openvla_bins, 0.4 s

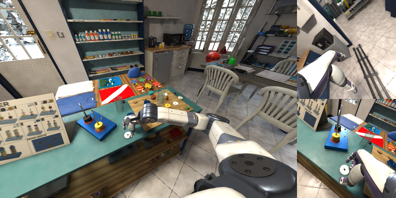R -120 189 572, -25 88 40, -64 -46 61, 35, tips 15 12 124, 15 81 125, 6 44 74, -10 40 66, -21 39 60. L -668 434 -160, 0 80 60, 82 -35 46, 96, tips 15 12 123, 21 -106 124, 4 -106 125, -13 -107 122, -28 -104 102. Base. Head -28 37. Camera 556, 0 -80 -60

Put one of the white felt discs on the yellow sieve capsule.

123 142 155 128 128 128 93 128 128 128 128 128 128 128 128 128 128 128 128 128 128 128 128 128 128 128 128 128 255 128 128 128 128 128 128 128 128 128 128 128 128 128 128 128 128 128 128 128 128
